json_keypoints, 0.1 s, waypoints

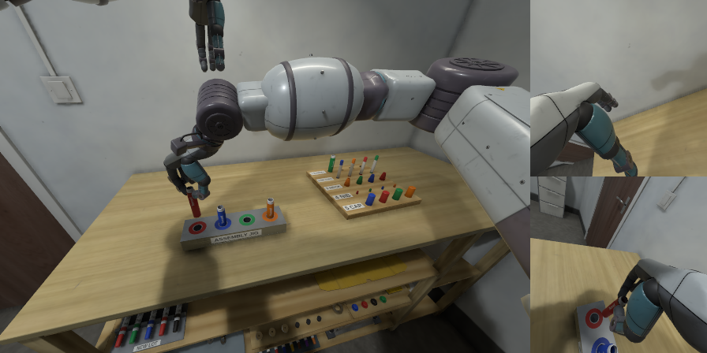R 682 -17 976, -1 0 -100, 81 59 0, 7, tips 24 37 133, 27 74 135, 9 55 82. L 819 -144 1276, 0 0 -100, -100 0 0, 119, tips 22 14 152, 30 -130 154, 6 -130 154. Base. Camera 257 -37 1261, 78 -35 -52, -41 -91 0
{"right": {"points": [682.7, -17.8, 1095.7, 671.0, -25.3, 975.8, 692.8, -9.6, 975.7], "thumb": [24.3, 36.9, 132.9], "index": [26.7, 73.9, 135.3], "middle": [8.9, 54.5, 81.7]}, "left": {"points": [818.8, -144.0, 1395.9, 749.3, -144.1, 1275.9, 888.3, -144.0, 1275.9], "thumb": [21.5, 13.5, 151.9], "index": [29.9, -129.6, 153.6], "middle": [5.8, -130.2, 154.5]}, "base": [0.0, 0.0, 0.000]}

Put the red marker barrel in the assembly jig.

{"right": {"points": [679.1, -16.1, 1093.7, 670.1, -21.7, 973.8, 686.3, -9.9, 973.7], "thumb": [25.0, 40.3, 131.9], "index": [27.8, 70.5, 134.1], "middle": [8.9, 54.5, 81.6]}, "left": {"points": [818.7, -143.1, 1395.0, 749.2, -143.2, 1275.0, 888.2, -143.1, 1275.0]}, "base": [-0.4, 0.3, 0.000]}
